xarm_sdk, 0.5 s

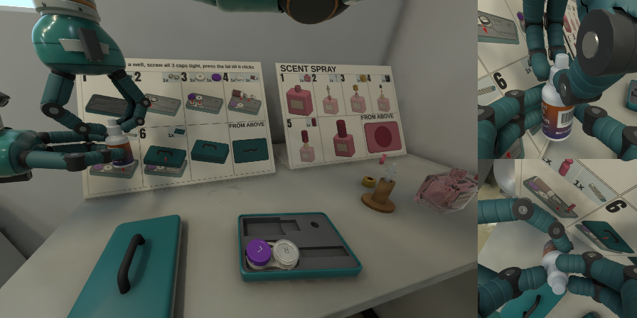R 498 116 140, 1 -2 -100, 62 -79 2, 12, tips 0 -18 130, 12 7 131, -12 15 132. L 494 121 112, 32 -93 -19, -94 -33 0, 25, tips 0 22 145, 12 -20 146, -12 -20 146. Base. Head -14 26. Camera 194 -23 217, 87 -22 -44, -25 -97 0
right.set_servo_cartesian([498.2, 115.9, 140.2, 179.0, 0.3, 38.2])
right.set_gripper_position(78)
right.move_thumb(0.0, -17.5, 129.9)
right.move_index(11.5, 6.8, 130.8)
right.move_middle(-11.5, 15.5, 131.8)
left.set_servo_cartesian([494.1, 121.2, 111.6, 179.1, -79.3, -70.0])
left.set_gripper_position(171)
left.move_thumb(0.0, 22.2, 145.3)
left.move_index(11.5, -20.1, 146.3)
left.move_middle(-11.5, -20.4, 146.3)
base.move(0.0, 0.0, 0.0)
head.move(-14.2, 25.8)

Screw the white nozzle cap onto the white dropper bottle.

right.set_servo_cartesian([498.1, 115.8, 147.4, 179.0, 0.3, 38.1])
right.set_gripper_position(182)
right.move_thumb(0.0, -22.6, 129.9)
right.move_index(11.5, 21.2, 130.1)
right.move_middle(-11.5, 21.5, 130.6)
left.set_servo_cartesian([494.2, 121.3, 111.7, 178.8, -79.3, -69.7])
left.set_gripper_position(72)
left.move_thumb(0.0, 9.2, 141.3)
left.move_index(11.5, -9.3, 142.4)
left.move_middle(-11.5, -10.4, 143.3)
head.move(-14.3, 25.7)
